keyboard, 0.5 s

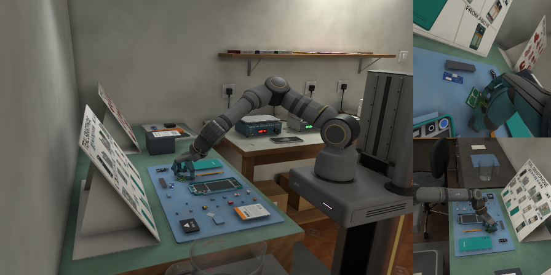R -76 446 945, -3 100 1, -84 -3 55, 15, tips 14 18 90, 15 56 91, 5 37 56. Base. Camera 452, 0 30 95, 100 -1 0

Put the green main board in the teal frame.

> a2 s1 e27 x8 thumb 1 4 1 index 1 -5 2 middle 0 0 6
